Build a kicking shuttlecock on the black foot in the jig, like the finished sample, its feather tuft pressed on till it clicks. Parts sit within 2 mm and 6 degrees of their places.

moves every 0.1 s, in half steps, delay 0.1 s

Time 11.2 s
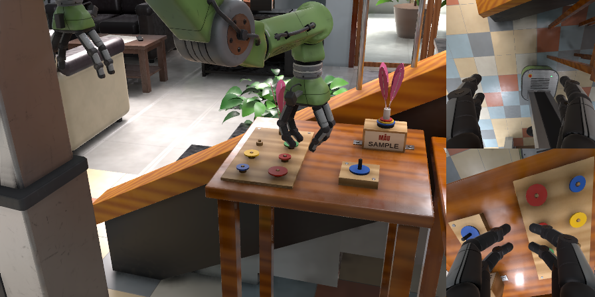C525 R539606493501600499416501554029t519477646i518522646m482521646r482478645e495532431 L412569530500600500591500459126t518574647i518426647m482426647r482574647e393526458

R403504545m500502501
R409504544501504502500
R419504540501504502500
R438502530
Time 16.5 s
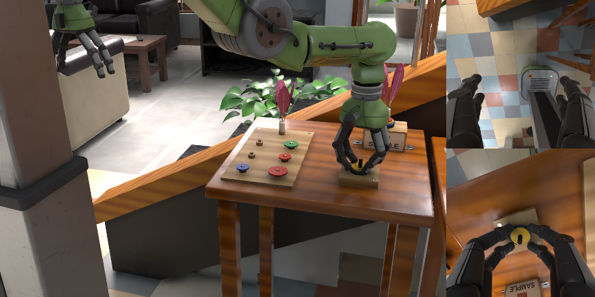C525 R569614479500600500418500558024t519480647i518520647m482520647r482479647e509530434 L412569530500600500591500459126t518574647i518426647m482426647r482574647e393526458

R499496498r500498500
R499482498r500501500
R497464499t500503500i500498500m500498500
R479456511500502500500t500506500i500495500m500495500r500505500
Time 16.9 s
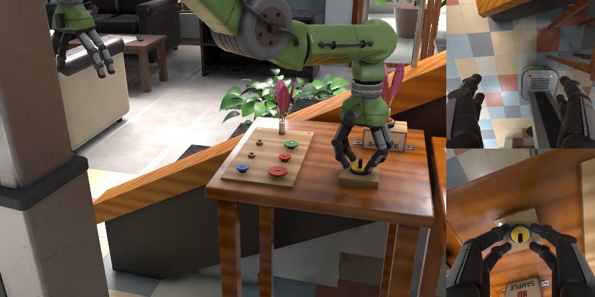C525 R569612479500600500418500558030t519476647i518523647m482523647r482476647e509530434 L412569530500600500591500459126t518574647i518426647m482426647r482574647e393526458

R453460523500504500500r500505500
R428476536498506501500t500501500i500499500m500499500r500502500
R413492546498506501500t499501500i500499500m500499500r500503500
R406504553500506500500m500499500
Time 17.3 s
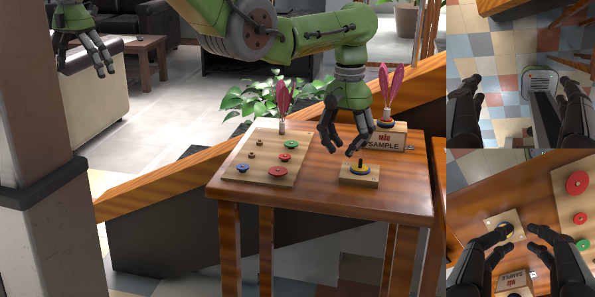C525 R559605484500600500420500560022t519481647i518519647m482519647r482480647e503531433 L412569530500600500591500459126t518574647i518426647m482426647r482574647e393526458

R404506554501506502500
R408506549501506502500
R415506545501506502500
R433504533501506502500
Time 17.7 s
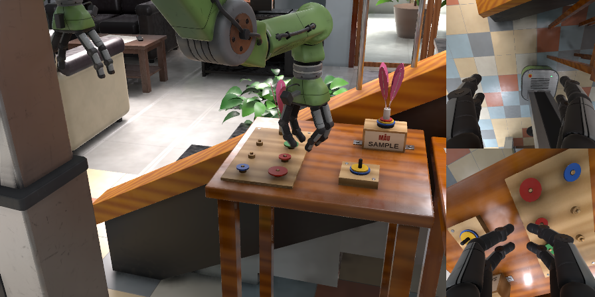C525 R540606495501600499423501564020t518482647i518518647m482518647r482482647e496532433 L412569530500600500591500459126t518574647i518426647m482426647r482574647e393526458

R454502525
R475500513
R489500505
hold
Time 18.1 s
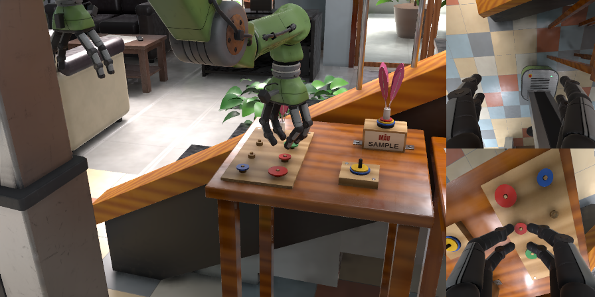C525 R531607499500600499424500565020t518482647i518518647m482518647r482482647e493533434 L412569530500600500591500459126t518574647i518426647m482426647r482574647e393526458

hold
hold
R500518500502502499500
R500540500
R499548498
